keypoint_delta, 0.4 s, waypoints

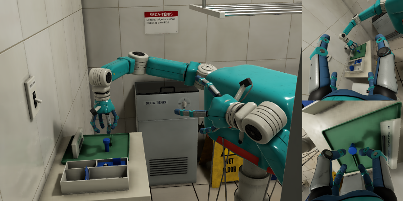R -196 531 1146, 1 100 0, -50 0 87, 46, tips 0 -29 123, 29 0 123, 0 29 123, -30 0 123. L 126 304 787, -49 14 86, 87 -3 49, 126, tips 0 73 123, 73 0 123, 0 -73 123, -73 0 123. Base. Camera 638, -1 34 94, 100 2 0

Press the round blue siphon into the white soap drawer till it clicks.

R501508499499499501499499501t500500500i500500500m500500500r500500499 L500500500500500500500500500 B500500501
